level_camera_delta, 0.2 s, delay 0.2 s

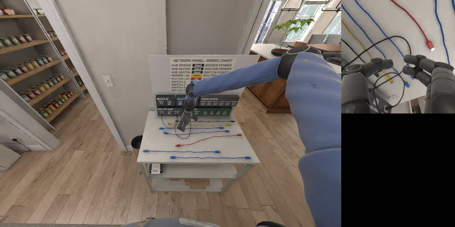R 108 713 614, -7 100 4, -58 -1 -82, 22, tips 0 -23 159, 15 22 160, -15 22 160. Base. Head 0 42. Camera 810, 0 67 74, 100 0 0

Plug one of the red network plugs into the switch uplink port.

R480505461500467500501t500500500i500500500m500500500 B500500500 E501500
